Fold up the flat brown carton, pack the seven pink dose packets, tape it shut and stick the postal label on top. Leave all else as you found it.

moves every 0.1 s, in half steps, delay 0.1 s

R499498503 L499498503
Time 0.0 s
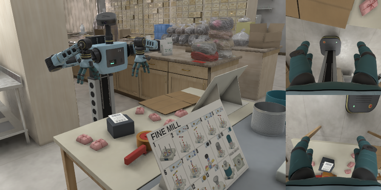C518 R412587598500600500566500575111t519434631i519566631m481566631r481434631e349565626 L494592650500600500434500425112t519566631i519434631m481434631r481566631e522552720

L503500503498496501500
L521506506497478503500
L550516511496448508500e526504529
R501498504 L584530519494410515500e543502553
L613542530494376521500e556508574
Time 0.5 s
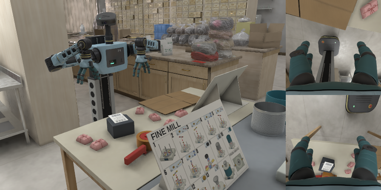C518 R412587598500600500566500575111t519434631i519566631m481566631r481434631e349565626 L496592650498600499442498418112t519566631i519434631m481434631r481566631e524553722

L631550541496352525500e560510594
L637552552497344530500e559514601
L626550557499350530500e549510604
L606542553501372527500e537514587
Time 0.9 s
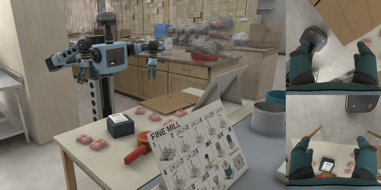C518 R412587598500600500566500575111t519434631i519566631m481566631r481434631e349565626 L516600655489599492513493401112t519566631i519434631m481434631r481566631e533554735

L575532543501406521500e524508566
L543518528502444514500
hold
L506502506501490502500
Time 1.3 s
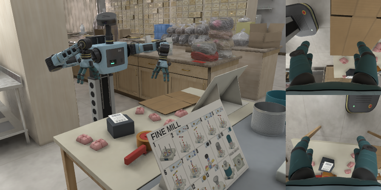C518 R412587598500600500566500575111t519434631i519566631m481566631r481434631e349565626 L530606662483597483567499426112t519566631i519434631m481434631r481566631e538556748

hold
hold
hold
hold
hold
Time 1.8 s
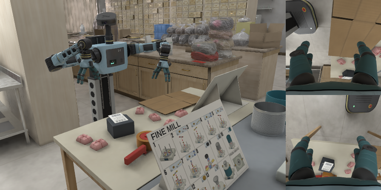C518 R412587598500600500566500575111t519434631i519566631m481566631r481434631e349565626 L531606662483597483571500429112t519566631i519434631m481434631r481566631e539556748

L497498505
hold
hold
hold
hold
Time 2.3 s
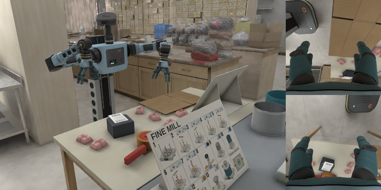C518 R412587598500600500566500575111t519434631i519566631m481566631r481434631e349565626 L530606663483597483570500429112t519566631i519434631m481434631r481566631e539556749

R499492503e502492499 L501492502e499494498
R499478503e502478499 L499478503e499480498
R499462504e502464499 L499462504e499466498
R499456504e502456499 L499456504e499458498
R501460504e502460499 L499462504e499462498
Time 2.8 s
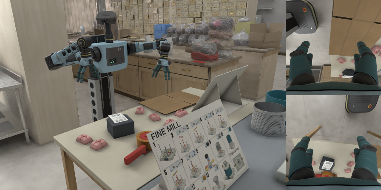C518 R412583598500600500566500575111t519434631i519566631m481566631r481434631e349563626 L530602663483597483570500429112t519566631i519434631m481434631r481566631e539553749

hold
R501488502
L501496502
hold
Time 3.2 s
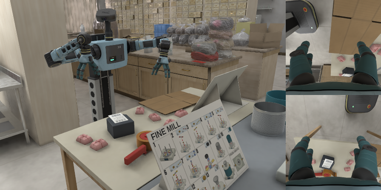C518 R412580598500600500566500575111t519434631i519566631m481566631r481434631e349558626 L530599663483597483570500429112t519566631i519434631m481434631r481566631e539548749

hold
hold
hold
B505503498
B515509492
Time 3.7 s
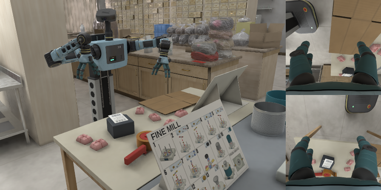C518 R412580598500600500566500575111t519434631i519566631m481566631r481434631e349558626 L531599663483597483570500429112t519566631i519434631m481434631r481566631e539548749

B529516485
B540522479
B547526476
B548527476
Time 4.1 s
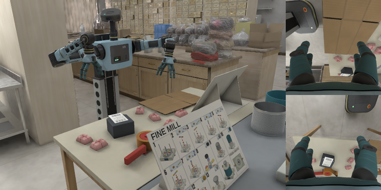C518 R420579596500600500569500572111t519434631i519566631m481566631r481434631e357557626 L541598654482597484567500426112t519566631i519434631m481434631r481566631e551548742

B545524478
B536519482
B524513487
hold
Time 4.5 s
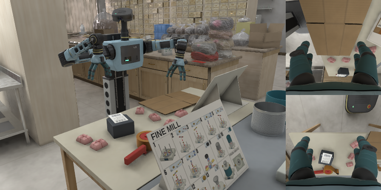C518 R432580591499600500573500568111t519434631i519566631m481566631r481434631e371558626 L557599642481597485562500422112t519566631i519434631m481434631r481566631e572548728

hold
hold
hold
hold
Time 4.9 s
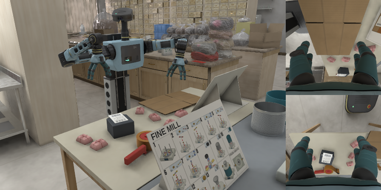C518 R431579591500600500574500567111t519434631i519566631m481566631r481434631e372558626 L556598642481597485562500421112t519566631i519434631m481434631r481566631e575548727

hold
hold
hold
hold
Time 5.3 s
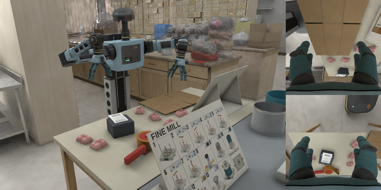C518 R432580591500600500574500567111t519434631i519566631m481566631r481434631e373558626 L557599642481597485562500422112t519566631i519434631m481434631r481566631e575548726

hold
hold
hold
hold
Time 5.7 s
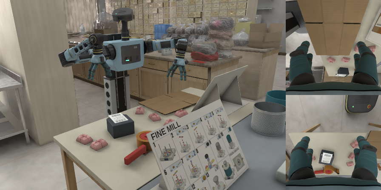C518 R432580591500600500574500567111t519434631i519566631m481566631r481434631e373558626 L557599642481597485562500422112t519566631i519434631m481434631r481566631e575548726

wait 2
R504502501498504501500
R510506499496510499500
R519512494493516498500
R527516491489524497500
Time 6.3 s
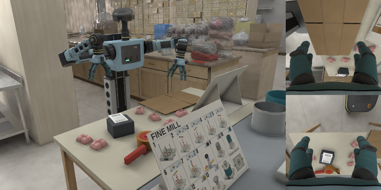C518 R432580591500600499575501566111t519434631i519566631m481566631r481434631e373558626 L557599642481597485562500422112t519566631i519434631m481434631r481566631e575548726

R535522486486534496500
R545528483481542494500
R554534480477548489500
R563538479474554485500
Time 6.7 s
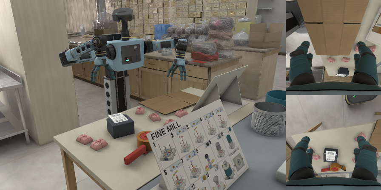C518 R437583588501600492585504553111t519434631i519566631m481566631r481434631e374557625 L557599642481597485562500422112t519566631i519434631m481434631r481566631e575548726

R569538479472558480500
R576540481472562471500
R581540484472566465500
R587540490471566457500
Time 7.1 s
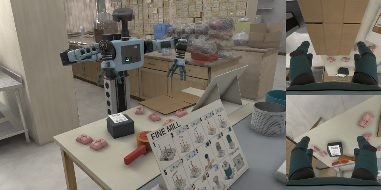C518 R448590583505597477597501523111t519434631i519566631m481566631r481434631e376556622 L557599642481597485562500422112t519566631i519434631m481434631r481566631e575548726

R589540496474566447500
R595536502479562435500e511500490
R606524501484552421500e503502497
R624500493486530401500e493512504
